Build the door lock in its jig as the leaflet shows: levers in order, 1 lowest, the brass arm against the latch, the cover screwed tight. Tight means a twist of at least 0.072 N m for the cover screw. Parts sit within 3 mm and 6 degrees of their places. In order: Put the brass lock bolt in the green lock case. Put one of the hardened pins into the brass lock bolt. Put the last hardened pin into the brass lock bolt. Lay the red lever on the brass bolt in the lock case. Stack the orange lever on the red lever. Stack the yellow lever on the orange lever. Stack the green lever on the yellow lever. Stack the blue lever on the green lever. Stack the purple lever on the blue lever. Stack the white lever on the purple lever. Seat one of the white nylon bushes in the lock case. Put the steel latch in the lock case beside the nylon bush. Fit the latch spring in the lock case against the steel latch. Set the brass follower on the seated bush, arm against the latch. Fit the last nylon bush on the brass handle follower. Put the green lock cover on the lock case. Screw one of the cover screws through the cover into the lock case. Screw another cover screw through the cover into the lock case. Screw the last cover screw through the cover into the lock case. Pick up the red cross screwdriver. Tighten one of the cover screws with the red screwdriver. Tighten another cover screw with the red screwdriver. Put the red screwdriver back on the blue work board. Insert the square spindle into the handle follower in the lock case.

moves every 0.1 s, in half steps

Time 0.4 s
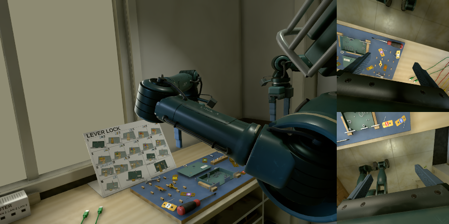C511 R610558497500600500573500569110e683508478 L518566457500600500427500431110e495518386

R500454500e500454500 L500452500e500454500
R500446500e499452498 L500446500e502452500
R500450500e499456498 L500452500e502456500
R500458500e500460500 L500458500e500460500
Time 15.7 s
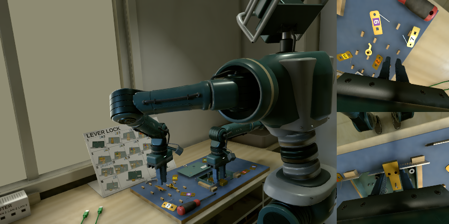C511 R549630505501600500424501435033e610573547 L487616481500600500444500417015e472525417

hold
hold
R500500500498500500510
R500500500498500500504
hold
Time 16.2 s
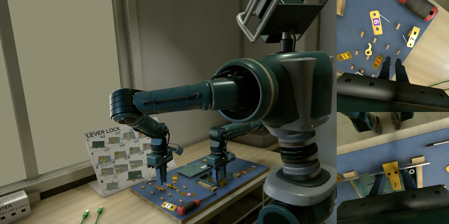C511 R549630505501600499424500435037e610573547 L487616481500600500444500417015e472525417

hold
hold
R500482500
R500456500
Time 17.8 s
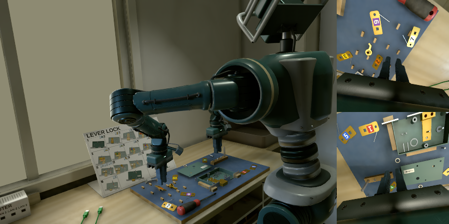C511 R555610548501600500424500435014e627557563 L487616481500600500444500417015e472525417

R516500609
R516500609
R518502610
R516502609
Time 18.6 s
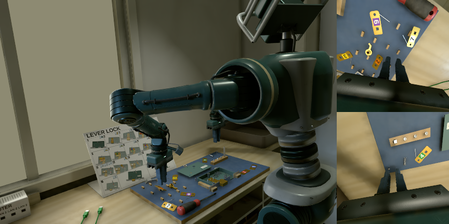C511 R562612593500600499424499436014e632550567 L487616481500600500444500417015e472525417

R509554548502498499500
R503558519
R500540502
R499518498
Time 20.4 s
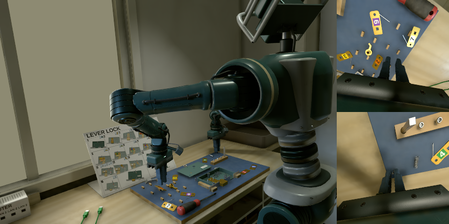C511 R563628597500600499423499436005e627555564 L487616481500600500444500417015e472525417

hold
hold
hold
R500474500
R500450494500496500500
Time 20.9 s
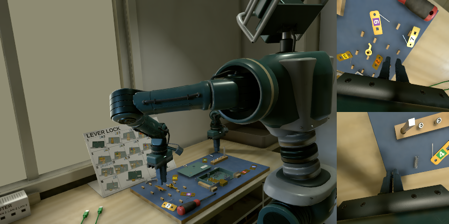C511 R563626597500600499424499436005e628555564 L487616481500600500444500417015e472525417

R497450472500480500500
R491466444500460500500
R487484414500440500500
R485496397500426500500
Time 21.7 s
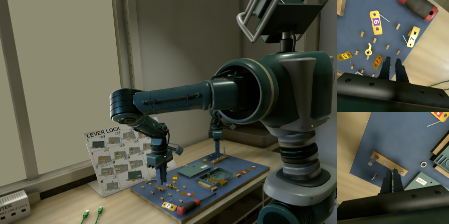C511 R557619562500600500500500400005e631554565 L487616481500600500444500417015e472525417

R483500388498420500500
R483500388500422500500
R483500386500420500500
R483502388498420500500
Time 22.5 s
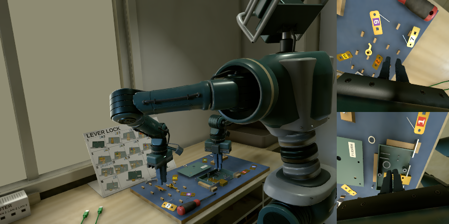C511 R550620515501600500592499462005e610557558 L487616481500600500444500417015e472525417

R487512418498442500500
R494518451498464501500
R498516477498484501500
hold
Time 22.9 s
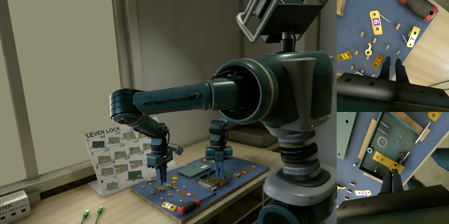C511 R548622503501600500600499492005e602559554 L487616481500600500444500417015e472525417

R500500498500500500500
hold
R500500502
R498504501
R496508501
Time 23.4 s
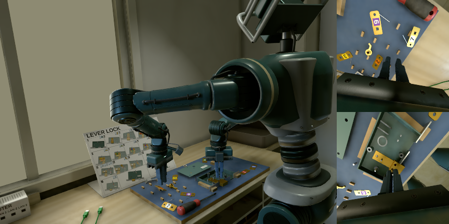C511 R548623503501600500600499492005e602559553 L487616481500600500444500417015e472525417

R498512500
R500512500
R500510500
R500510500
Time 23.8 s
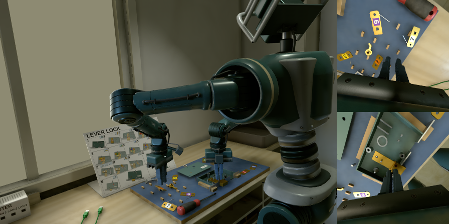C511 R548625503501600500600499492005e602560553 L487616481500600500444500417015e472525417

R500512500
R500512500
hold
hold
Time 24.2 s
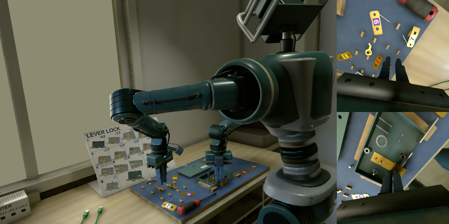C511 R548627503501600500600499492005e602560552 L487616481500600500444500417015e472525417

hold
R500500500500500500510
R500500500500500500505
hold
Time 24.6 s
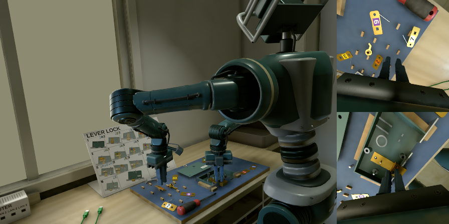C511 R548627503501600500600499492009e602560552 L487616481500600500444500417015e472525417

hold
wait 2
R500488500
R500466500
R506452508500502500500
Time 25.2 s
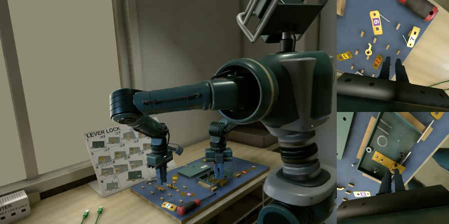C511 R548623503500600500600500492009e602559553 L487616481500600500444500417015e472525417

R517448521500506500500
R535464540500514498525 L512500511
R553484561500524500500 L532500529
R564500572500528500500 L556500549
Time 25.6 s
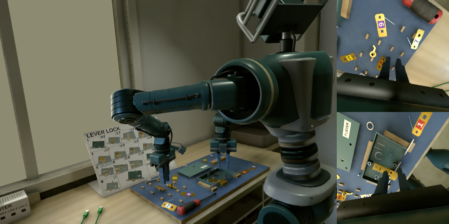C511 R555616510500600500598500482024e610555560 L490616484500600500444500417015e472526420

R571502578500530500500 L573498564
R570502575500530500500 L582498568
R568502575500530498500 L583498570e522508602
R569502577500528498500 L583500572
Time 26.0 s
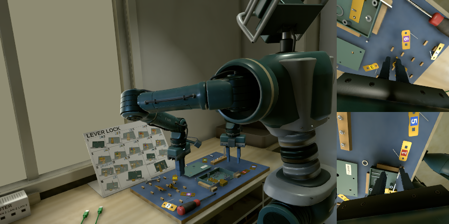C511 R571617529501600500591499458034e632551566 L509616500500600500444500417015e474528438

R569502577500528500500 L583498572500500500500
R570504575500530500500 L575498562
R570504575500530500500 L561498552
R568502575500528500500 L537500534500500500500
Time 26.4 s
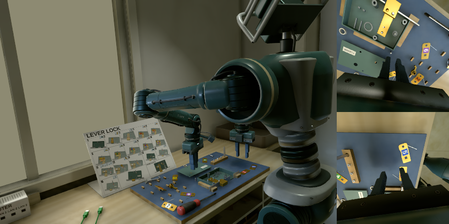C511 R586617545500600500580500440034e653545567 L523615513500600500444500417015e481531456

R568502575500528498500 L517500515
R561502569500526498500
R547502553500520500500
R529500534500512500500
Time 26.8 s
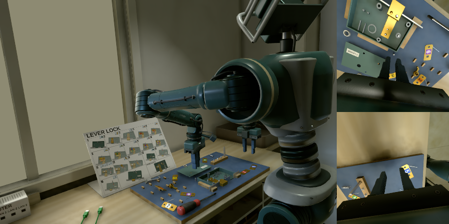C511 R598617558500600500568500427034e668539563 L524615513500600500444500417015e483531458

R513500514
R503500503500502500500
hold
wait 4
R499500498
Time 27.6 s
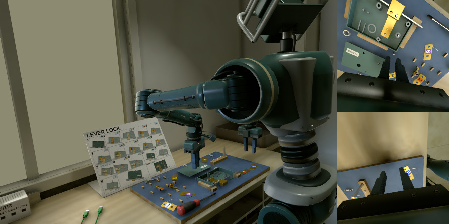C511 R599617559500600500567500426034e669538563 L524615513500600500444500417015e482531458

hold
hold
hold
L498520500
L496542499
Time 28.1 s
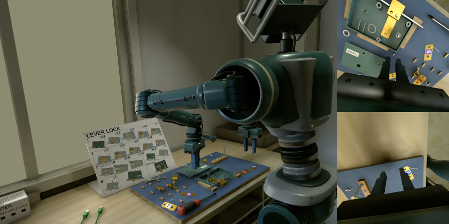C511 R599617558500600500567500426034e669538563 L524617513500600500444500417015e483532458

L494552499
L494550499
L496540499
L499528498
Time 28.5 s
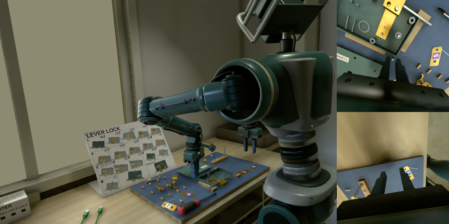C511 R599617558500600500567500426034e669539563 L523627513500600499444500417015e484538459

L500514500
hold
hold
L500498500500500500485
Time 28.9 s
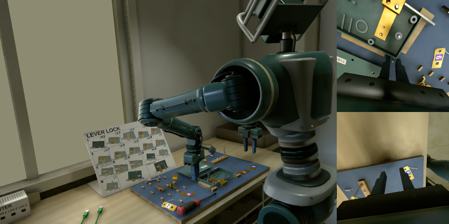C511 R599617558500600500567500426034e669538563 L523629513500600500444500417015e485539459

hold
hold
hold
hold
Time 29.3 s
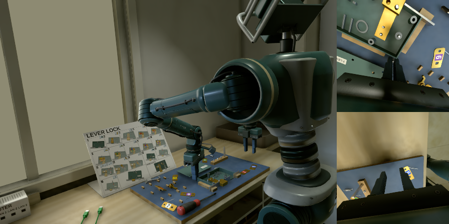C511 R599617558500600500567500426034e669538563 L523629513500600500444500417005e484539459

hold
L500478500
L502454500500498500500
L509446498500490500500
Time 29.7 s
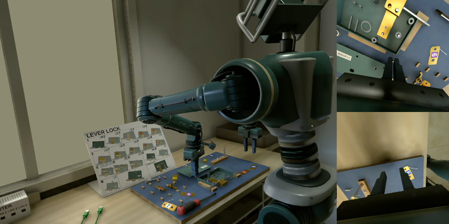C511 R599617558500600500567500426034e669538563 L523623513500600500445500416005e483536458

L522456493500478502500
L545472486500454502500
L565490481498430500500
L574500475498418500500e517520521
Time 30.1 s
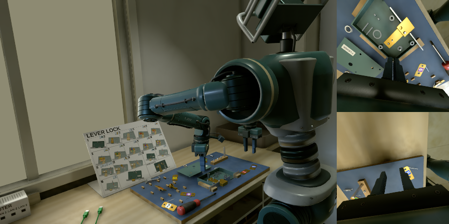C511 R599617558500600500567500426034e669538563 L534618510500600499481499402005e484535460

L576502476500416500500e521522524
L576504476500418500500
L569508480500424500500
L549518485500446500500
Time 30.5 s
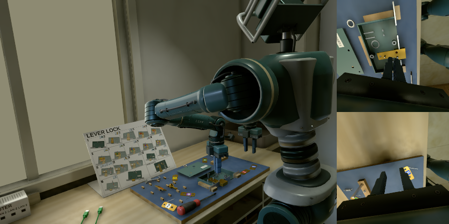C511 R599617558500600499567500426034e669539563 L547619506500600499532500405005e489541464

L527526490500470500500
L509520496
hold
hold
L500500500500498500500
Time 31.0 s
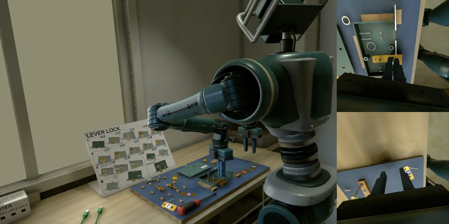C511 R599617558500600500567500426034e669539563 L551622505500600500544500410005e491545465

hold
hold
hold
L500504500502500500500
L500508500502498500500
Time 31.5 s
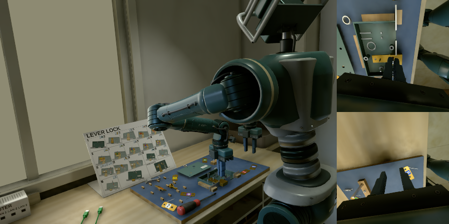C511 R599617558500600500567500426034e669539563 L551623505500600500545500411005e491545465

L500510498
L498510500
L500510500
L500510500
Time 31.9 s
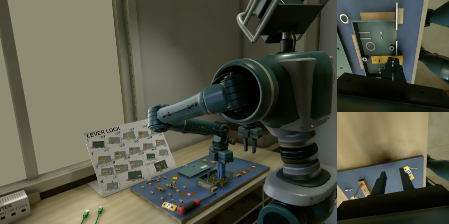C511 R599617558500600500567500426034e669539563 L551624505499600500546501411005e491546465

L500510500
L500508500
L500508500
L500508500
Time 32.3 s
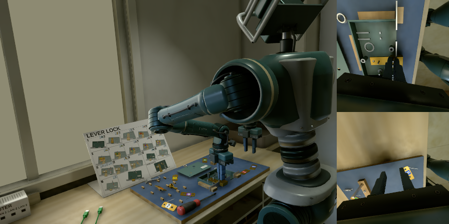C511 R599617558500600500567500426034e669539563 L551627504500600500546501411005e492547465

L500506500
hold
hold
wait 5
L500500498500500500510
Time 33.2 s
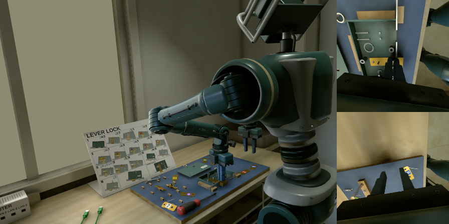C511 R599617558500600500567500426034e669539563 L551627504500600500546501411005e492548465

L500500498500500500505
hold
hold
hold
hold
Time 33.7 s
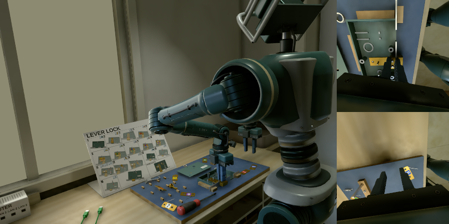C511 R599617558500600500567500426034e669539563 L551627504500600500546501411010e492548465

L500488500
L500468500
R496504491 L490452500
R486508472 L474450498500498500500
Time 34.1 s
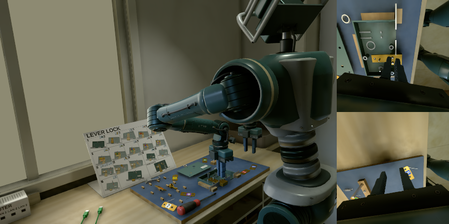C511 R599617558500600500567500426034e669539563 L551623504500600501546501411010e490545464

R476514449 L449464491500494500540
R466518430 L422482489500492500540
R462522420 L405498484500492500540
R461522416e438540507 L399502483500492500540
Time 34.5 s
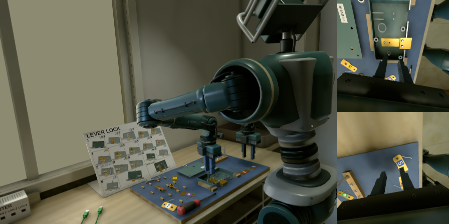C511 R592622544500600500567499426034e661546564 L535617502500600501550501413032e482539454

R465518427 L399502483498492500537
R473514444 L399502485500490500500
R484510465 L399502483500490500500
L399502483500492500500
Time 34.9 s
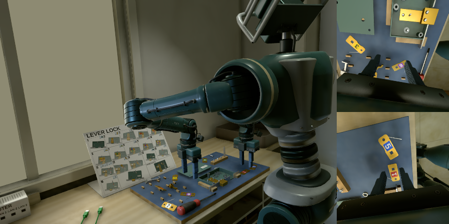C511 R586625532501600500567499426034e651552565 L514617498500600500556500417068e475536439

L399502485500492500500e486480449
L401502485500490502500
L399502483500490502500
L399502483500492500500
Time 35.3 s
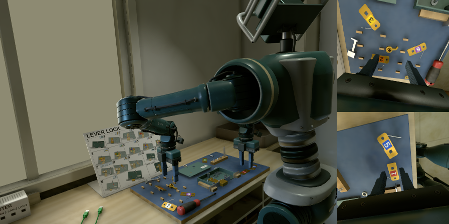C511 R586625532500600500567500426034e651552564 L492618494500600500561500421069e473532428

L411502486500492500500
L433502489500494500500
L458502494500496500500
L480500497
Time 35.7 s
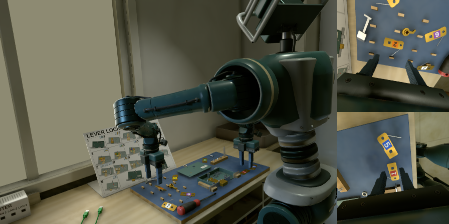C511 R586625532500600500567500426034e651552564 L477618492500600500564500423069e473532423

hold
hold
hold
R500518500
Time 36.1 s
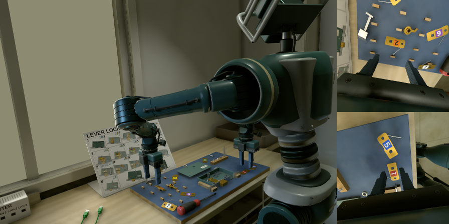C511 R586625532500600500567500426034e651552564 L477618492500600500565500424069e472532423

R500534500
R500534498
R500526500
R500514500
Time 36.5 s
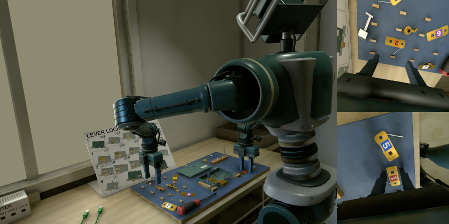C511 R586632532500600500567500426034e650555563 L477618492500600500565500424069e472532423

hold
R500502500500500500482
hold
hold
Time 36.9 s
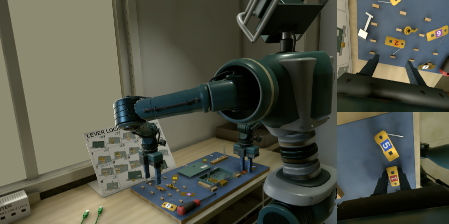C511 R586632532500600500567500426025e650555563 L477618492500600500565500424069e472532423

hold
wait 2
R500478500
R496454499500502500500
R472450489
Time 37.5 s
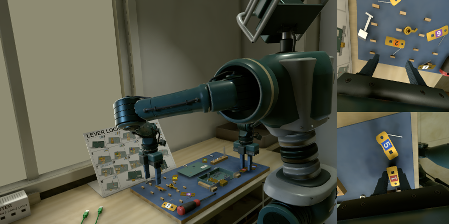C511 R586627532500600500567500426025e650553564 L477618492500600500565500424069e472532423

R445464474
R420482459500502498500
R406494454
R401500452500504500500
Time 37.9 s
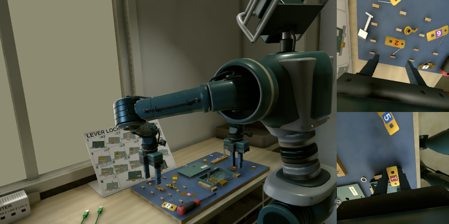C511 R570622524501600500566499425025e633558563 L477618492500600500565500424069e472532423

R401500452
R403500451500502502500
R407502452500502502500
R425508463501502502500
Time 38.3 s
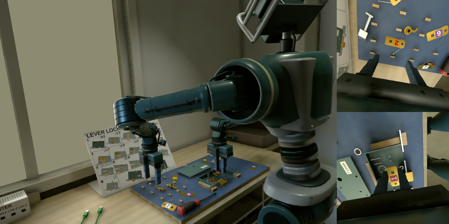C511 R550623514501600500564499424025e611562556 L477618492500600500565500424069e472532423

R449514475501502502500
R476512490
hold
R500500500
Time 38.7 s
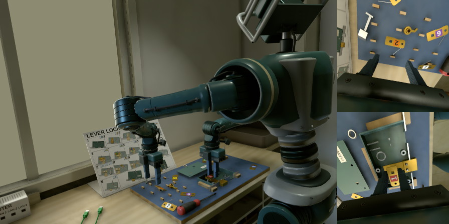C511 R543625511500600500564500423025e605564552 L477618492500600500565500424069e472532423

hold
hold
R500504500
R501508502
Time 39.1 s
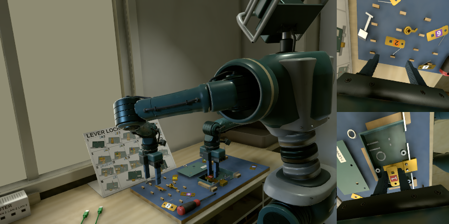C511 R543625511500600500564500423025e605564552 L477618492500600500565500424069e472532423

R501512502
R500510500
R500510500
R500510500
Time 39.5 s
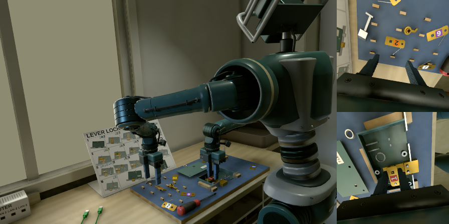C511 R543627511500600500564500423025e605565551 L477618492500600500565500424069e472532423

R500510500499500498500
R500510500
R500510500500500500500
R500510500
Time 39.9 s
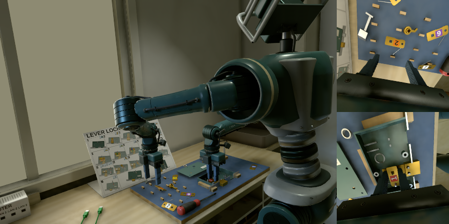C511 R543630511501600500564499423025e605565551 L477618492500600500565500424069e472532423

hold
hold
hold
R500500500500500500510 L512504509490500514500
R500500500500500500504 L524510520479500526500
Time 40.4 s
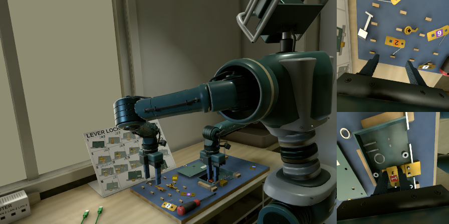C511 R543630511501600500564499423025e605566550 L477618492499600499565500424069e473532426

L537516532468500537500
R500496500 L540518537462500544500
R500476500 L534522529470500536500
R500454500 L520524517482500522500
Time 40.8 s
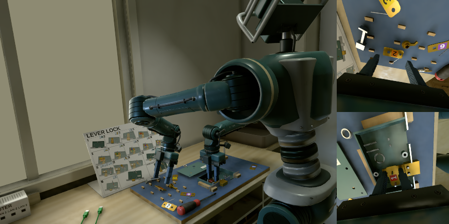C511 R543628511501600500564499423029e605565551 L485622499471592475565500424069e479536450

R500438500 L507518506
R501432502500502500500
R504436509500506500500
R508446518500516500506
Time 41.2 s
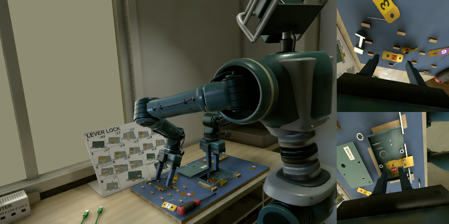C511 R543615512500600500562500422029e604560554 L486624500467590472565500424069e482537454

R520466542500542498500
R535486566499566498500
R544500581498580500500
R544502587500586500500
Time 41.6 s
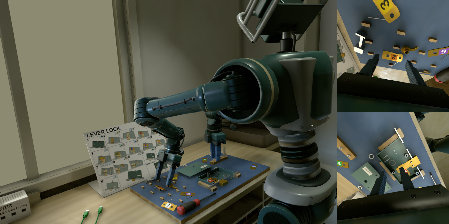C511 R550610524501600499524499403035e615559559 L486624500467590472565500424069e481537454

R544502587500586500500
R546502588500588498500
R546502588500588498500
R546504590500588498500
